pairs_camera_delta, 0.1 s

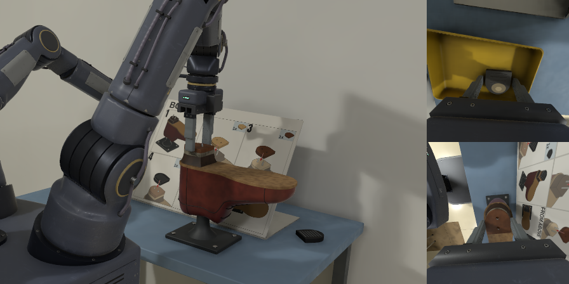R -33 3 1164, -6 97 21, 54 -15 83, 55. L -279 101 1586, -7 98 21, -53 14 -83, 66. Base. Camera 470, 6 -98 -21

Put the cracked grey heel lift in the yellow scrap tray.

R: position x=+2 y=-12 z=-4 grip=-14 | L: position x=+2 y=-22 z=-10 grip=+8 | base forward=+0 left=+0 turn_left=+0.0
